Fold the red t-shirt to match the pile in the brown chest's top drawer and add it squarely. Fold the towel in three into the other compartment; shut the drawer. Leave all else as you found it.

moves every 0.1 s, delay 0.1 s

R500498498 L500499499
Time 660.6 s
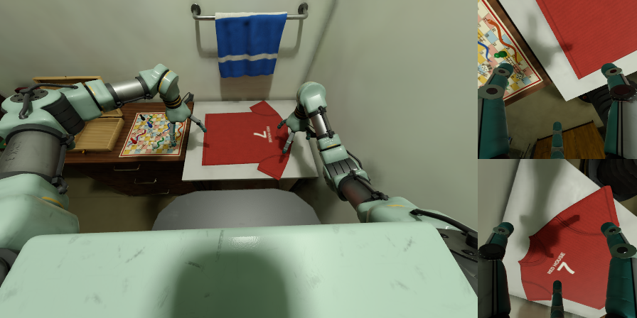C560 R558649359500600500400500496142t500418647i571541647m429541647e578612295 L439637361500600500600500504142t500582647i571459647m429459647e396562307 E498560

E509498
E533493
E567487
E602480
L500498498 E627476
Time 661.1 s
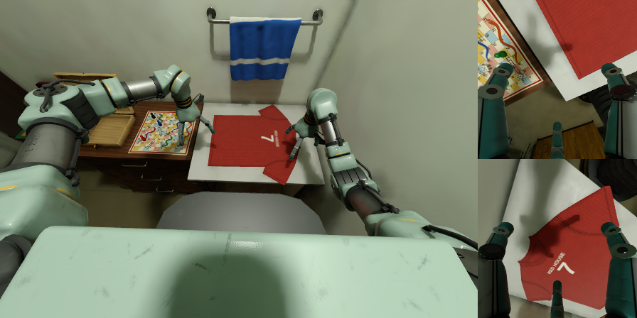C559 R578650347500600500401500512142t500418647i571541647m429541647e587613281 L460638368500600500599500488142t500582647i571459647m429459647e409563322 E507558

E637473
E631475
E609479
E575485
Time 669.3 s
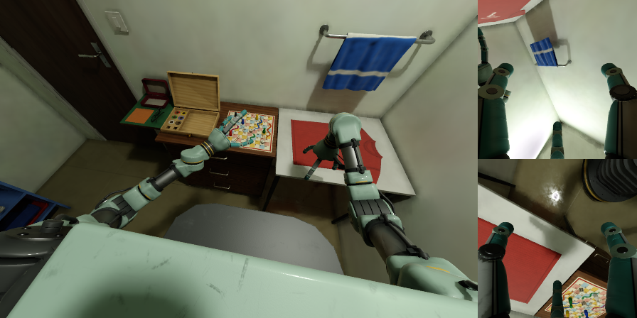C555 R584651343500600500401500517142t500418647i571541647m429541647e589614276 L494615371566490574435543563142t500582647i571459647m429459647e408627274 E510555

L430551508453466454500e527528450
L434556498458469458500e524522454
L440556489463471462500
L447553484468474467500
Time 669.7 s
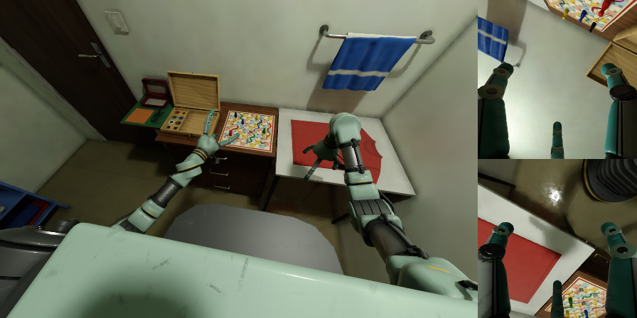C555 R584651343500600500401500517142t500418647i571541647m429541647e589614276 L472631374536509593456589508142t500582647i571459647m429459647e415634259 E510555

L456547481473478473500
L465540481478482478500
L474530483483486484500
L482520487489490489500
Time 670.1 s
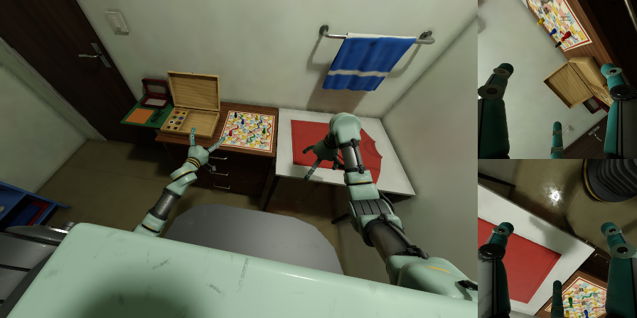C555 R584651343500600500401500517142t500418647i571541647m429541647e589614276 L458646369519528594485596474142t500582647i571459647m429459647e419637249 E510555

L490511492
hold
L498501498499499499500
hold
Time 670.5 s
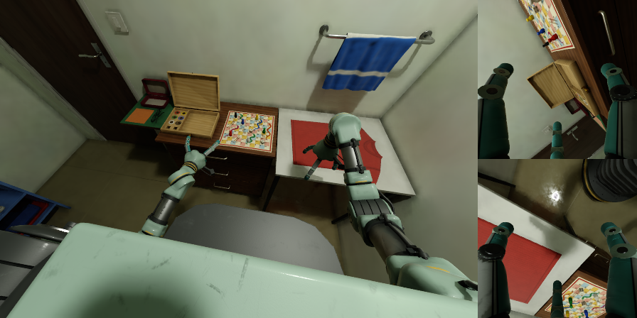C555 R584651343500600500401500517142t500418647i571541647m429541647e589614276 L455651367516534593494594467142t500582647i571459647m429459647e421638247 E510555

hold
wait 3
L500497499
hold
L500497498
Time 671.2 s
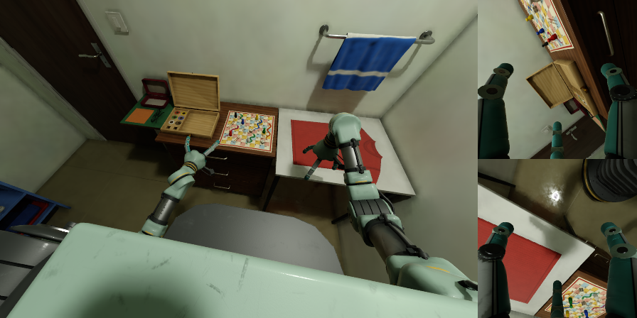C555 R584651343500600500401500517142t500418647i571541647m429541647e589614276 L455651367515534593494594466142t500582647i571459647m429459647e420638247 E510555

hold
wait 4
L500501499
Re503502503 L500504499e499505503
Re505503504 L500507499e499509503
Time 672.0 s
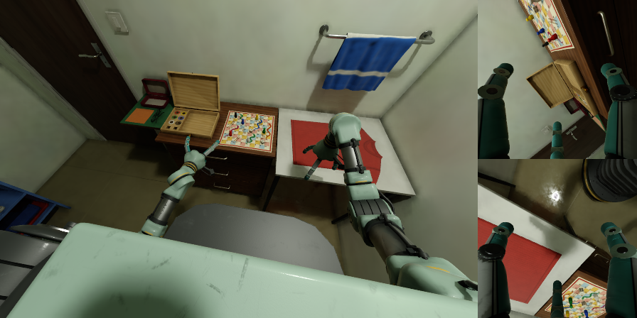C555 R584651343500600500401500517142t500418647i571541647m429541647e589614276 L455651367515534593494594466142t500582647i571459647m429459647e420638246 E510555

R500497499e508504505 L500511499e499513504
Re510504505 L500512500e499515503
Re513504506 L500515500e500517503
Re515504506 L499518499e500520503
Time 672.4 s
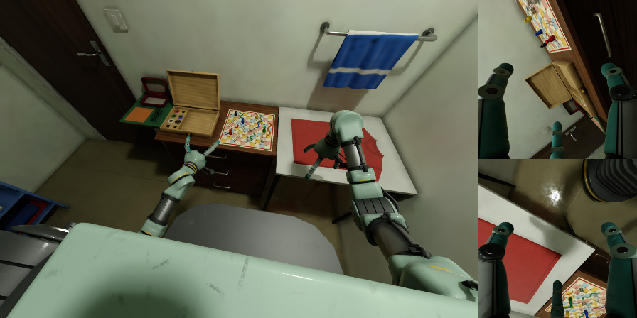C555 R584647343500600500401500517142t500418647i571541647m429541647e593612277 L455651367515534593494594466142t500582647i571459647m429459647e420638247 E510555

Re518504507 L499521499e500523502
Re519503507 L499523499e500525502
Re520503508 L500524499e500527503
Re520502508 L500526499e500528503
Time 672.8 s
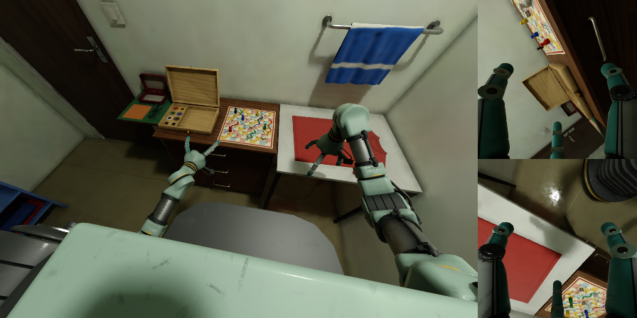C555 R584640343500600500401500517142t500418647i571541647m429541647e599606279 L455651367515534593494594466142t500582647i571459647m429459647e420639247 E510555

Re519502508 L500528499e501529502
Re518502508 L500529499e501529502
Re516502508 L500530499e502529502
Re515502508 L500530499e501529502
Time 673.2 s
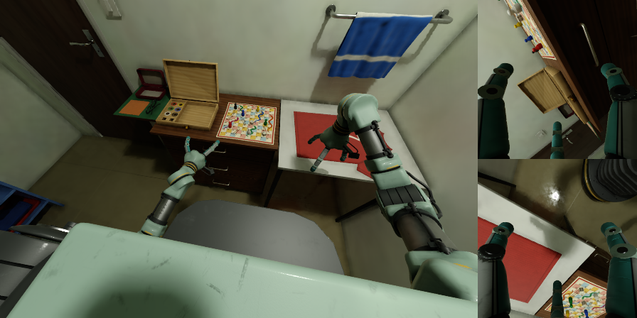C555 R584631343500600500401500517142t500418647i571541647m429541647e605598281 L455651367515534593494594466142t500582647i571459647m429459647e420639247 E510555

Re514501508 L500530499e501530502
Re513502508 L500530499e501530502
Re512502507 L499530499e501530502
Re510502507 L499529499e501530502
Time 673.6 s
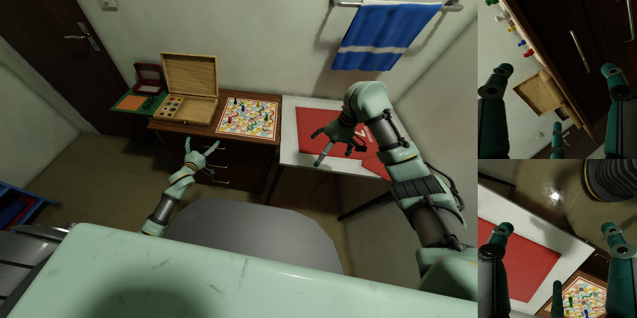C555 R584622343500600500401500517142t500418647i571541647m429541647e609589283 L455652367515534593494594466142t500582647i571459647m429459647e420639247 E510555

Re509502507 L499528499e501530502
Re508503507 L500527499e500530503
R499499498e507503507 L500526499e500530503
Re506503506 L500524500e499530504
